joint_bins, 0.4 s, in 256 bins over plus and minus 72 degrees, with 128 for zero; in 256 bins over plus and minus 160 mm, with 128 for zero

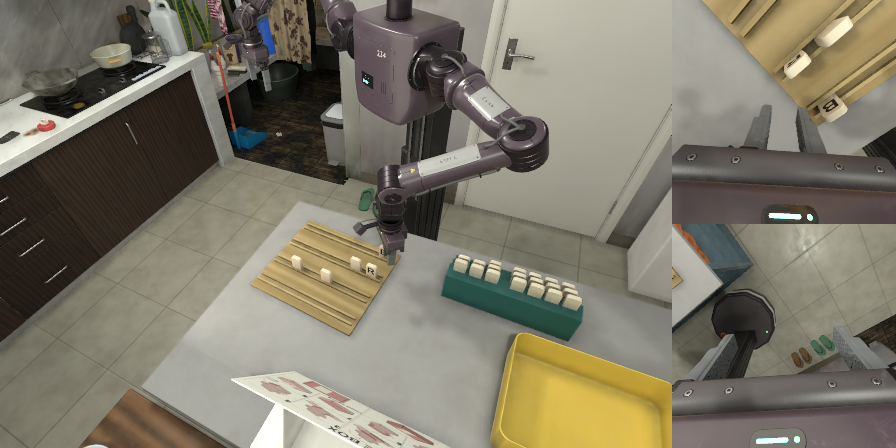R joints 7 132 2 125 -70 39 130, 354 -370 389, 0 0 -100, 0 -100 0, 110. L joints 68 79 -95 118 -69 -16 -75, 340 334 98, 0 0 -100, -37 -93 0, 28. Torso joints 836. Base. Camera 826 894 943, -36 -63 -69, -83 55 -6

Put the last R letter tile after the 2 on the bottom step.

128 128 128 128 128 128 128 255 135 112 120 117 130 129 68 64 128 128 128 128
